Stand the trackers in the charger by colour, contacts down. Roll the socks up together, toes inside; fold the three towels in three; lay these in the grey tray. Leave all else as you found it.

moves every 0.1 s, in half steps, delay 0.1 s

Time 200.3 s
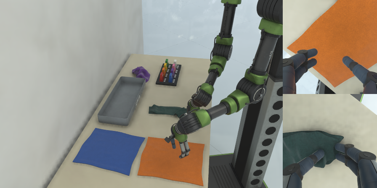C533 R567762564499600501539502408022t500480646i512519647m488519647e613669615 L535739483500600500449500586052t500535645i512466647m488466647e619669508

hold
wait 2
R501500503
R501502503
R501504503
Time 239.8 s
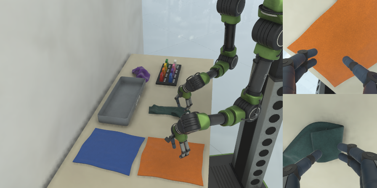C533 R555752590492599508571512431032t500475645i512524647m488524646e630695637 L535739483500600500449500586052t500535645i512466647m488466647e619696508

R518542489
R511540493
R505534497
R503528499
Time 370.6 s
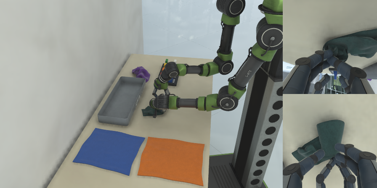C533 R522747606503600499596497472021t500481645i512518646m488518646e620697624 L521756594527574561409500541000t500503645i512497647m488497647e601691525

hold
R507500498501502503500t500494500i500506500m500506500
R511502497504504508500
R520506496505508516500
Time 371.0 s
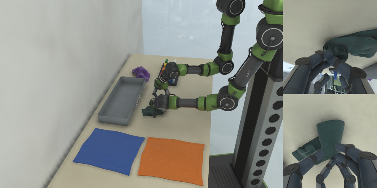C533 R522747606502600499596498472026t500478645i512521646m488521647e621697625 L521756594527574561409500541000t500503645i512497647m488497647e601692525

R527510494509512524500
R530516491511516531500t500499500
R530522491512516533500m500501500
R526534492513516531500
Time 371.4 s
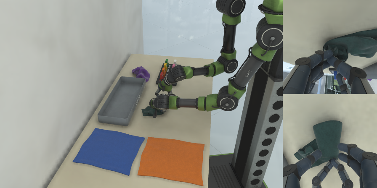C533 R526749605489599505593512465033t500475645i512524646m488524647e628696627 L521756594527574561409500541000t500503645i512497647m488497647e601692525

R519542493512514529500
R510546495509512524500
R506544496507508519500
R505538497505506512500
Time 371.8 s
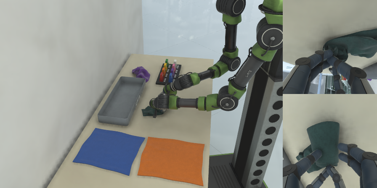C533 R528756605475596512587528459033t500474645i512524646m488525647e633696632 L521756594527574561409500541000t500503645i512497647m488497647e601691525

R505530497
R503522499
R503514499
hold
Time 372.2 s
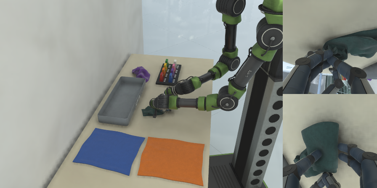C533 R528761604471595514585532458033t500474646i512524646m488525647e632696632 L521756594527574561409500541000t500503645i512497647m488497647e601691525

R502502501
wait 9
R500500500t500504500i500496500m500496500
R498500499t500505500m500495500
R496500501t500505500i500496500m500495500
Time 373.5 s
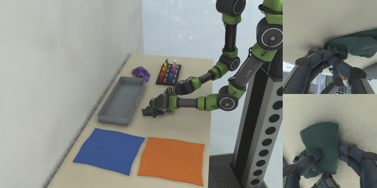C533 R529761605471595514585532458032t500475645i512524646m488524647e632696632 L521756594527574561409500541000t500503645i512497647m488497647e601691525

R493500502t500505500i500495500m500495500
R492500504t500505500m500495500
R491500503t500506500i500495500m500495500
Rt500506500i500495500m500495500
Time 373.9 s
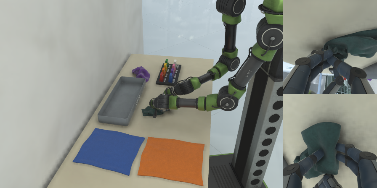C533 R527761605471595514585532458022t500480646i512519646m488518647e632696631 L521756594527574561409500541000t500503645i512497647m488497647e601691525

R496502501t500506500i500495500m500494500
Rt500506500i500495500m500494500
R500502500t500504499i500495500m500493499
Rt500501499i500494500m500493499
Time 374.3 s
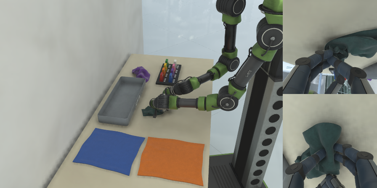C533 R526761605471595514585532458014t500484646i512515647m488514648e631696631 L521756594527574561409500541000t500503645i512497647m488497647e601691525

Rt500501499i500494500m500492499
Ri500493499
Ri500493499m500492499
Ri500492499m500492499
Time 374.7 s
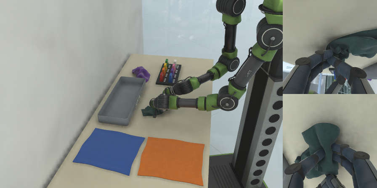C533 R526761605471595514585532458011t500482646i512510648m488510648e631696631 L521756593527574561409500541000t500503645i512497647m488497647e601691525

Rt500503499m500492499
Ri500492499m500496498
Rt500507498i500495498m500493497
Rt500513496i500492496m500490496
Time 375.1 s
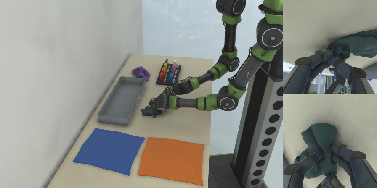C533 R526761605471595514585532458010t500480647i512506648m488508648e631696631 L521756593527574561409500541000t500503645i512497647m488497647e601691525

Rt500517493i500489494m500486494
Rt500518493i500488494
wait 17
R500498500499498497500 L503496499
R497492501497496495500 L503494497
R496486501494494487500 L504488495
R491478501492492480500 L502482492
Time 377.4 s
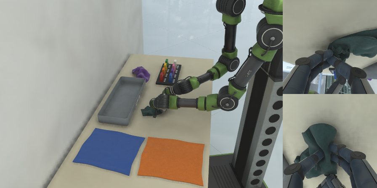C533 R526761605472595514585531458007t500482646i512505647m488507648e631696631 L521756593527574561409500541000t500503645i512497647m488497647e601692525

R487474502488490473500 L502474488
R480474502487488469500 L501470484m500506497
R475476500486486466500 L494472479
R473480500486486466500 L486476479502498501500
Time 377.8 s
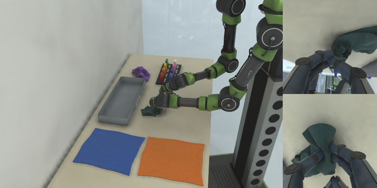C533 R524758606485599507591517461007t500482646i512505647m488507648e628696628 L521752592527574561409500541000t500503645i512497647m488497646e602692524

R469482498486486464500 L475482479t500502501i500499500m500499500
R467486498488486465500 L469486484
R463488497488484465500 L468492488
R461490496488484465500 L468494490m500501500
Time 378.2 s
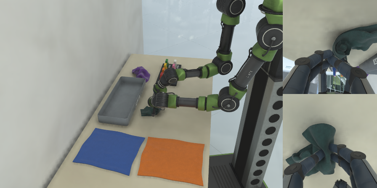C533 R519755605504600499595495468007t500482646i512506647m488507648e617697624 L518749588527574562408500540000t500504645i512496647m488496647e601692523

R459492495488484465500 L471498491500498500500
R459496495491484463500 L473498491
R460498493493484464500 L478498491
R460500493493484464500 L480498491
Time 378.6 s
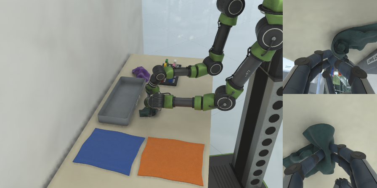C533 R513754604525597494594474478007t500483646i512506647m488507648e601695621 L512749587526574562408500539000t500504646i512496647m488496647e596690524

R460502493493482464500 L481500494
R461502492495484465500t500515494 L481500494
R465504493495484469500 L485500495
R471506493496488473500 L487498496499498502500
